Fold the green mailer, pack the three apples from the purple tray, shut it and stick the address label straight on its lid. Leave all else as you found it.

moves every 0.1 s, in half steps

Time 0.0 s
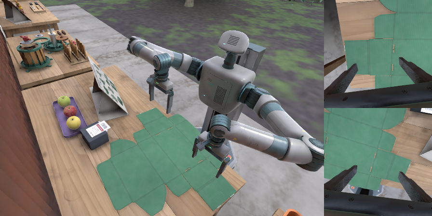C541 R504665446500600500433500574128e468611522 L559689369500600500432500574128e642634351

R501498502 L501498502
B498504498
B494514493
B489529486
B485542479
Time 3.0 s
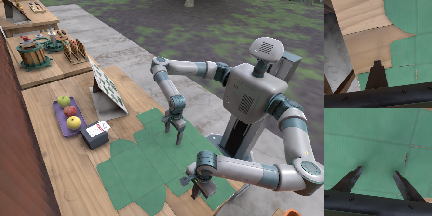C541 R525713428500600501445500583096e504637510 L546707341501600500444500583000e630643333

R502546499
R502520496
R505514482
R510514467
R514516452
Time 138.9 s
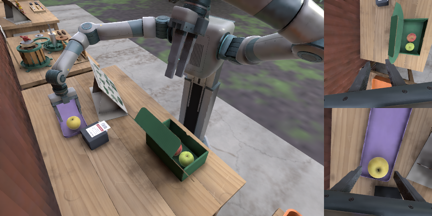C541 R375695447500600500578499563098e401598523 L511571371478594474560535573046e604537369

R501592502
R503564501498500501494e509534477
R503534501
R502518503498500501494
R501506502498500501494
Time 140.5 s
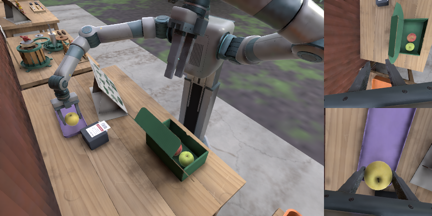C541 R375698447500600500578500563078e401600522 L511571371478594474560534573046e604537369

R516362492500498500500
R528364481501494502500
R548372464500488500500e500436481 Le494502499
R564378448502484499500
R576384438502482499500
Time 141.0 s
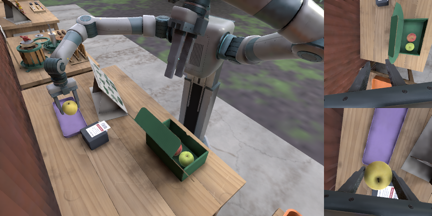C541 R383672441500600500573500568078e400587524 L511571371478594474560535573046e604537369

R583386434502480499500
R585388432500478500500
R583394436500480500500
R560424456500486500500
R532458476500492500500
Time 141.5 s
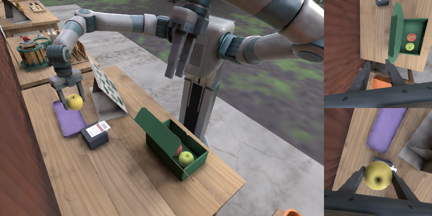C541 R398652429499600500564500577078e403576514 L511571371478594474560535573046e604537369

hold
hold
hold
hold
hold
R504496502
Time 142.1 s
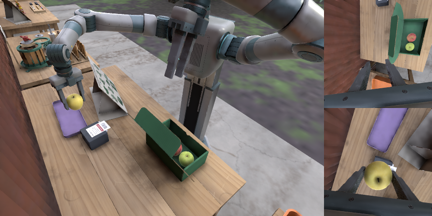C541 R398652428500600500563500578078e403576513 L511571371478594474560535573046e604537369

R502496503
hold
hold
B498502499
B494508497
B487516493
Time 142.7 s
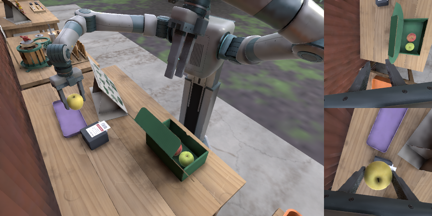C541 R399652429500600500563500577078e405576514 L511572371478594474560534572046e605537369

R508492502 B480525490
B474533487
B469540484
B465546481
B462550479
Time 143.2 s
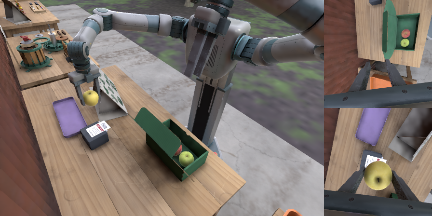C541 R418651437500600500567500574078e428576522 L528571373476594475563535569046e621537366

B460553478
B459554477
B458554477
B459553478
B462550480
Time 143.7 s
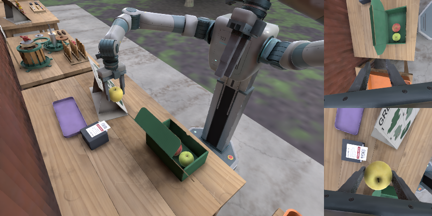C541 R448651447500600500573500568078e464576531 L552571375474594477569535564046e643537360

B465546481
B469540483
B474533486
B481525489
B487517493
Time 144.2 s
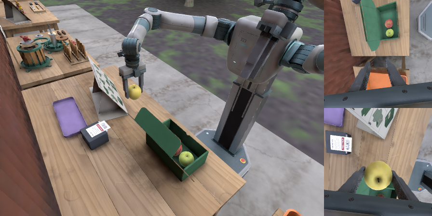C541 R470651453500600500577500564078e491576535 L570571374473594479572535560046e659537355

B494508496
hold
hold
hold
hold
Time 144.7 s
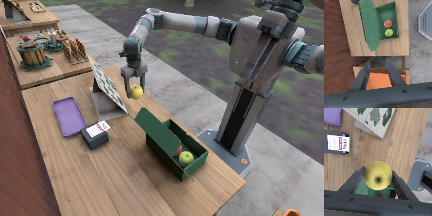C541 R471652454500600500578500563078e493576536 L569572374473594479573534559046e661537354

hold
hold
hold
hold
hold
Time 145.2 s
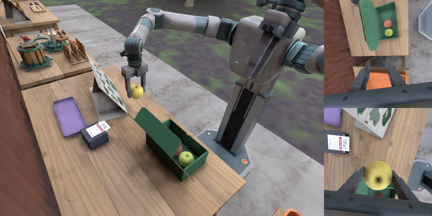C541 R472652454500600500577500563078e493576536 L571571374473594479573535559046e661537354

hold
hold
R536514474
R567534449
R596550428
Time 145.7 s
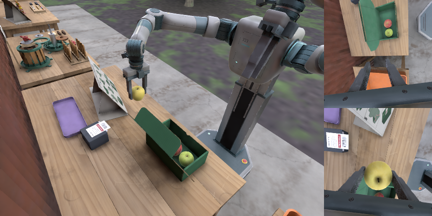C541 R475654451500600500578500563078e493577534 L570571375473594479573535559046e661537354

R607552423
R611554425
R610554428e510526424
R606556428e513530415
R604560425e519530409
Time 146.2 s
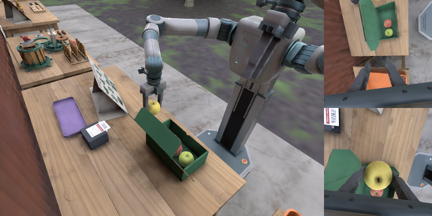C541 R497666435499600500578500563078e495582519 L570571374473594479573535559046e661537354

R600564423
R592564425
R565544446
R536522471
R512506492497502499500
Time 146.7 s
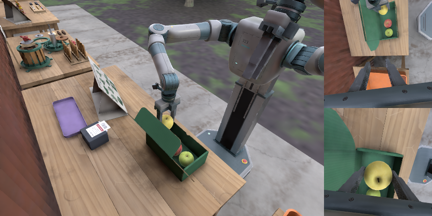C541 R513677422500600501578500563078e499588503 L571571374473594479573534559046e661538355

hold
hold
R501496502500500500500
R501516502
R501552502
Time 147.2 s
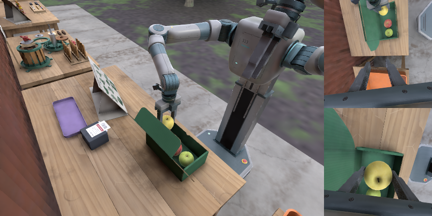C541 R514678422500600500578500563078e499589503 L570571374473594479573535559046e661538355

R501586504
R499606503
R499612503
R501612502
R501598502
